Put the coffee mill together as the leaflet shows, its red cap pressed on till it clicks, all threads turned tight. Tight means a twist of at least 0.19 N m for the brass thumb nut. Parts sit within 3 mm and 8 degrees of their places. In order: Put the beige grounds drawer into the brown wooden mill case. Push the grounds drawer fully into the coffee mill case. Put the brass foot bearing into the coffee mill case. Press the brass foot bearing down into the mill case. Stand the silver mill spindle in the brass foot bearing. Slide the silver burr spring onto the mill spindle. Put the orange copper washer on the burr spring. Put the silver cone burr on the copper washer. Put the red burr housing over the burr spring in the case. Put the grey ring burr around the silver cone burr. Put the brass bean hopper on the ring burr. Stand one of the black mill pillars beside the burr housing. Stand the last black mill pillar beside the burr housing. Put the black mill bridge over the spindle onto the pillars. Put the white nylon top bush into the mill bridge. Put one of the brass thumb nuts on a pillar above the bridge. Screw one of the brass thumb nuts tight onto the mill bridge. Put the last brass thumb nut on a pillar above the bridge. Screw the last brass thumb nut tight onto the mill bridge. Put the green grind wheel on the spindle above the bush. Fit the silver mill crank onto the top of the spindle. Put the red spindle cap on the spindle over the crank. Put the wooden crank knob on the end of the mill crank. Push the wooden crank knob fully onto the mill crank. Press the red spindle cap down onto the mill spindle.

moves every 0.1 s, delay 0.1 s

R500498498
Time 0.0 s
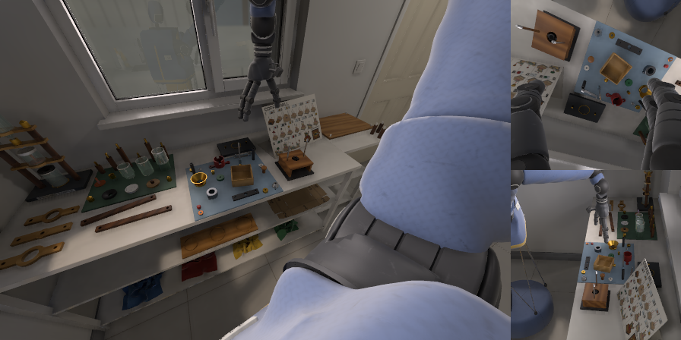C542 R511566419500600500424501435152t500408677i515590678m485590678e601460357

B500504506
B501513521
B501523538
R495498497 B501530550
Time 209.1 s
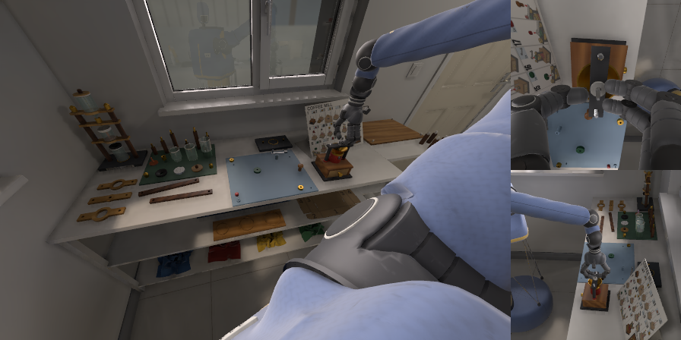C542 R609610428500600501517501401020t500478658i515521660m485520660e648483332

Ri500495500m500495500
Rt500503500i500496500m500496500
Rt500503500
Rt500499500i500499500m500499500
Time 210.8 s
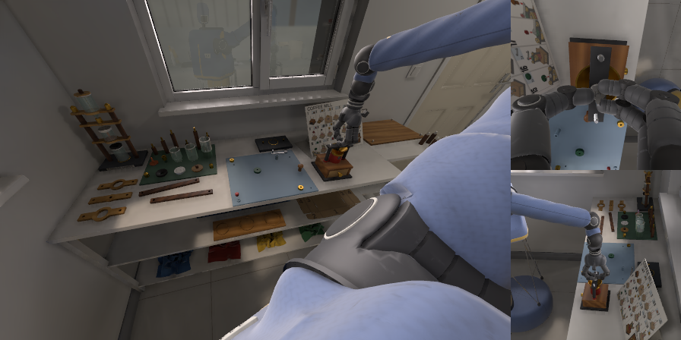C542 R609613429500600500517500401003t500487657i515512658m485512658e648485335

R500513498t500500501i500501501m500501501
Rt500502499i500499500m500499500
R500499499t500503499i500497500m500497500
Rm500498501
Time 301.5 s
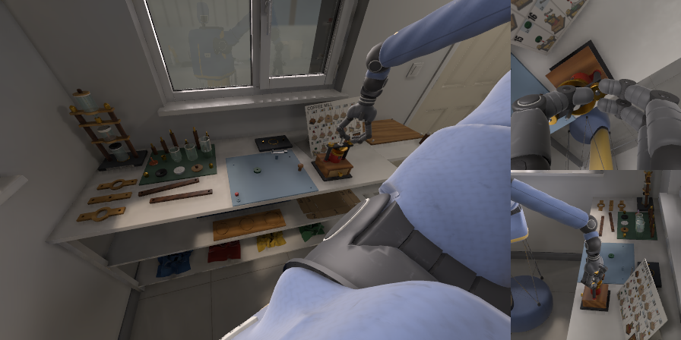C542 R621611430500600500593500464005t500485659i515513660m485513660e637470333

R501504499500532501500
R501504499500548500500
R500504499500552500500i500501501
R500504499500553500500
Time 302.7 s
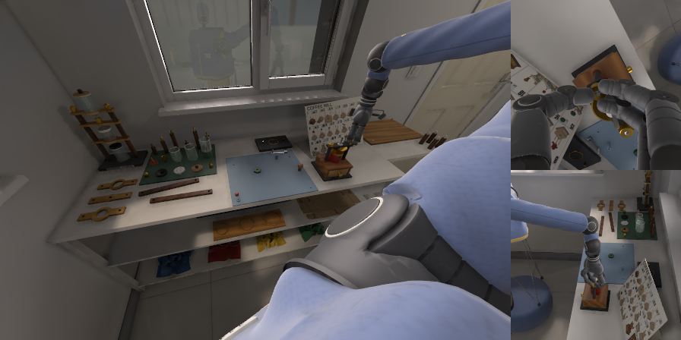C542 R622611431499600500460500409004t500486658i515513660m485513660e651488331

R498496498501451500500t500499501i500500501m500501500
R499499498501450500500t500500499i500499499m500500499
R500499498501449500500t500501499
R500498499500448500500t500501499i500499499
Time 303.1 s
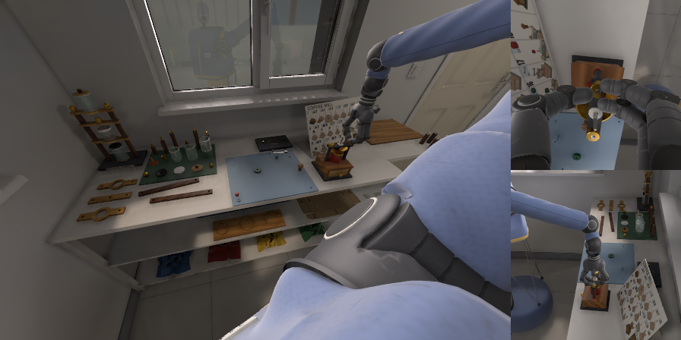C542 R621610430500600500539500408006t500485659i515514661m485513661e644477331

R500498499500449500500
R499498498501450501500
R499501498501464501500
R500505498
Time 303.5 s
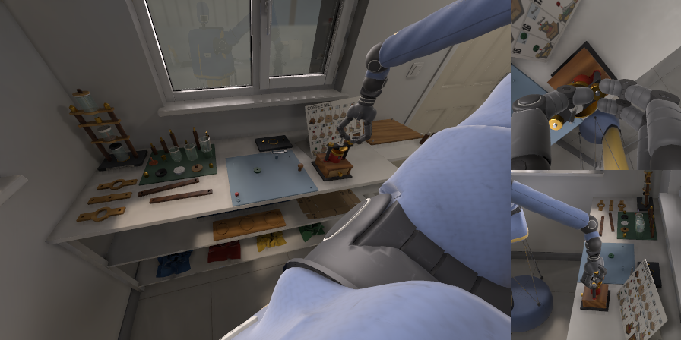C542 R621610430500600500588500452006t500485659i515514660m485513660e638471332

R501506499500512500500
R501504499500536500500i500499500e518523503
R500504499500550500500
R500504499500553500500
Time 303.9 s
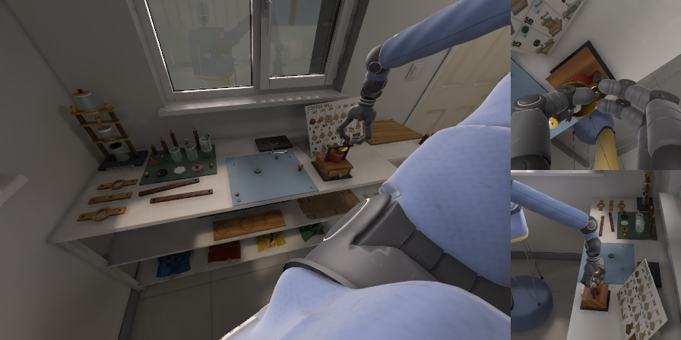C542 R622611431500600500577500436004t500486658i515513660m485513659e643476332

R499504499500553500500
R499503499499552500500i500500501
R499503499499551500500t500499502
R498503499500552500500m500501502
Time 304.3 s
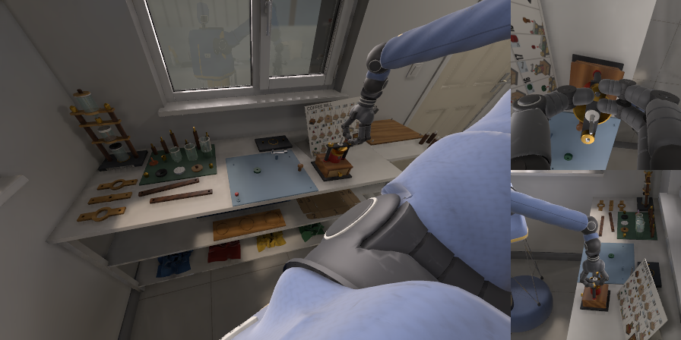C542 R622611431500600500511500401004t500486658i515513659m485513659e649484331

R498503499500552500500t500498502
R498502500500536500500
R497498501500497500500
R496494501500465500500t500497502i500500501
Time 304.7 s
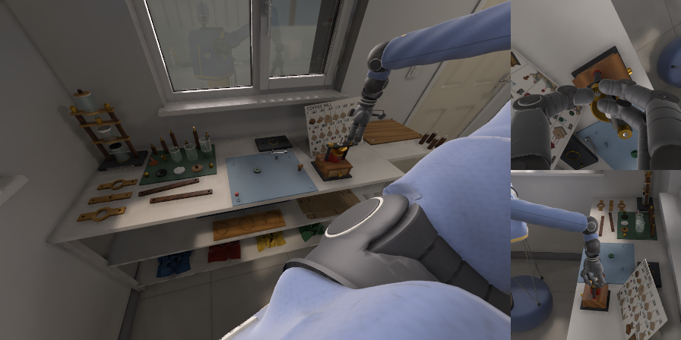C542 R622611431500600501455500411004t500487658i515513660m485513660e652488331

R496495500500452500500t500498502
R498497499500451500500t500500499m500499500
R499499498500450500500t500501499m500499499
R500498498501449500500
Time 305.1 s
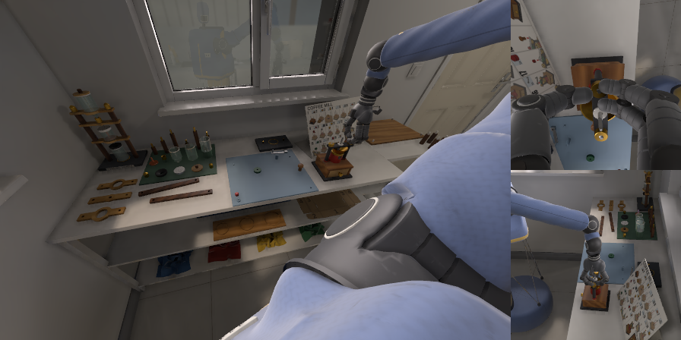C542 R621610431500600500524500403006t500484659i515513661m485513661e645479331

R500499498501448500500i500500499
R500498498501448501500
R499499498500451501500
R500502498501468500500e493497506
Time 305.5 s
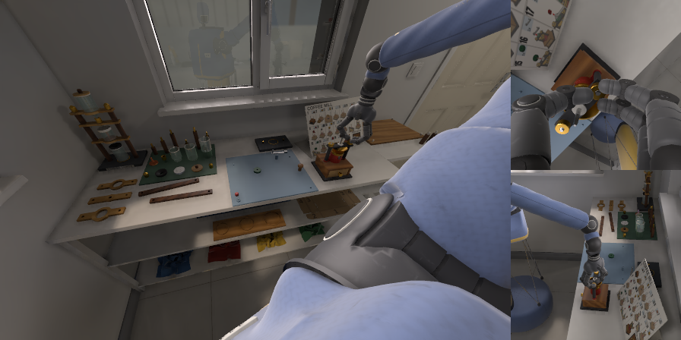C542 R621611430500600500585500447005t500485659i515513660m485513660e638471333

R500506498501490500500
R500505499500517500500
R501504499500540500500
R500504499500551500500t500500501i500500501
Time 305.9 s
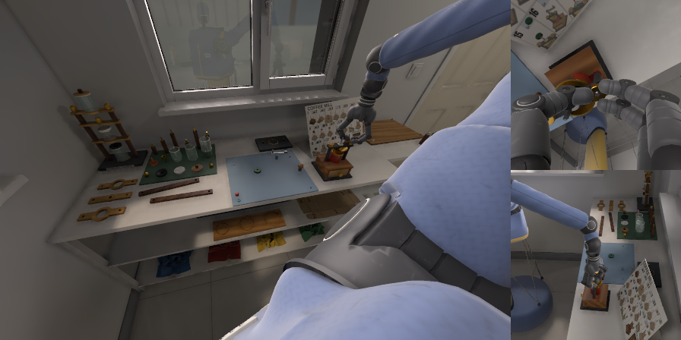C542 R621611431500600500585500448005t500486658i515513659m485513659e641474333

R500504499500553500500
R500504499499553500500
R499503499499551500500t500500502m500500502
R499503499500551500500
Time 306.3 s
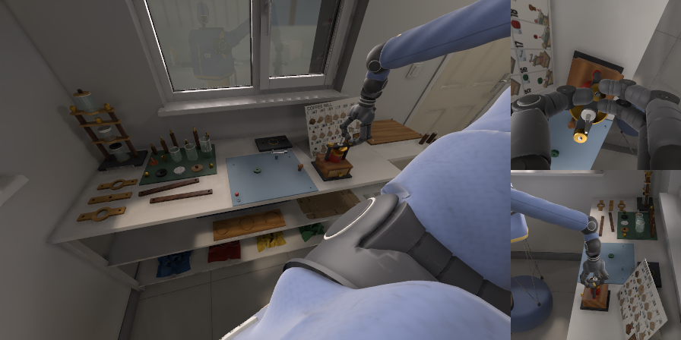C542 R622612431500600500534500406004t500486658i515513659m485513659e646480332

R498504499500551500500t500499502i500500502
R498504499500552500500m500500502
R497504500500541500500t500498502
R497504500499520500500
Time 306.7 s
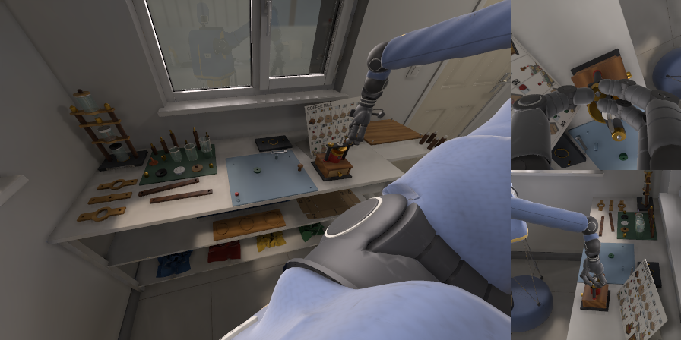C542 R622611431500600501454501411004t500487658i515513660m485513660e653489331

R497504501499506500500
Rt500498502i500501501
Rm500501502
R496502501500490500500
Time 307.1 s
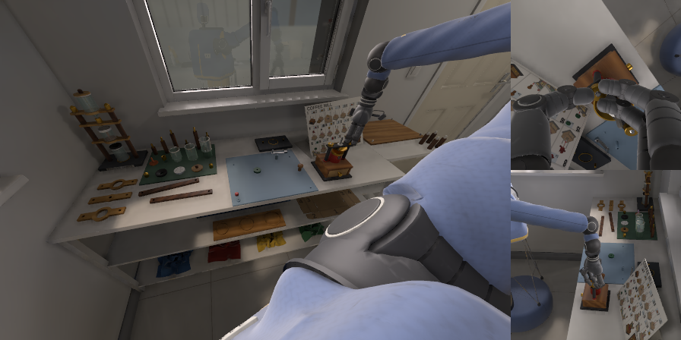C542 R622611431500600500446500416004t500486658i515513660m485513660e653490331

R496497501500470500500
R496494501500455500500t500497502
R497496500501451500500t500498501
R498498499501450500500t500501499m500500499
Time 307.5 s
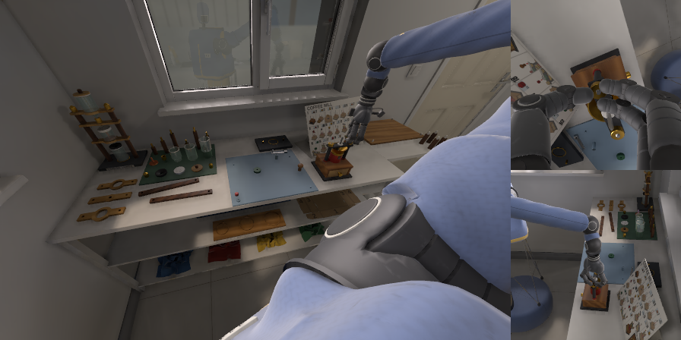C542 R621610431500600500491500400007t500484660i515514661m485513662e648483331

R499498497501450500500
R500498498500449500500i500499500
R500498498500448501500i500499499
R500498499501448501500e487488505
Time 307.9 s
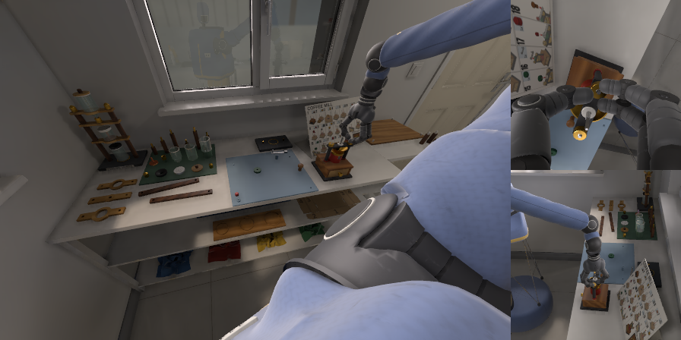C542 R621611431500600500562500421006t500485659i515513661m485513661e641475332

R500499498501453500500
R500503498501471500500
R499506498500495501500
R500505499500523501500
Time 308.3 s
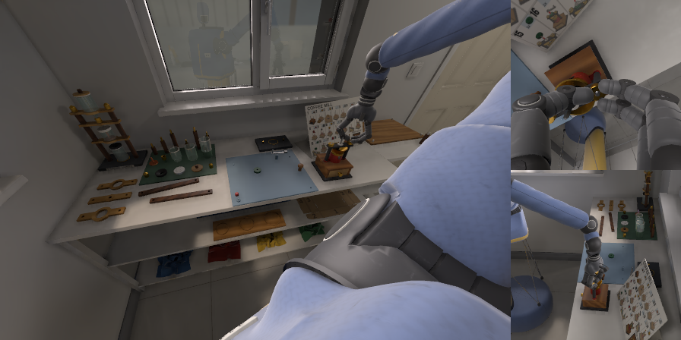C542 R621611431500600500593500464005t500486658i515513660m485513660e638471333

R501504499500543500500
R500504499500551500500
R500504499500552500500
R499504499499551500500
